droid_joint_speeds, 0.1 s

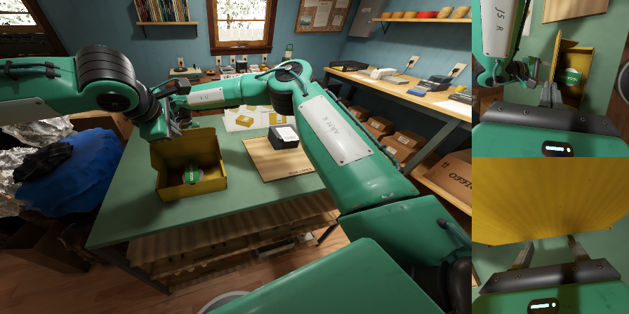R joints 108 8 -119 65 -53 82 52, 666 -21 71, -20 2 -98, 9 100 1, 70. L joints 116 30 -91 116 85 -70 -10, 546 -1 248, 50 -31 -81, -83 9 -55, 2. Torso joints 530. Base. Head -20 41. Camera 135 -28 489, 70 -26 -66, -34 -94 0

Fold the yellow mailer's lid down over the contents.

[0.00, 0.00, 0.00, 0.00, 0.00, 0.00, 0.00, 0.36, -0.05, -0.01, -0.30, 0.80, -1.72, -0.16, 1.03, 1.00, 0.000, 0.000, 0.000, 0.00, 0.00, 0.00]
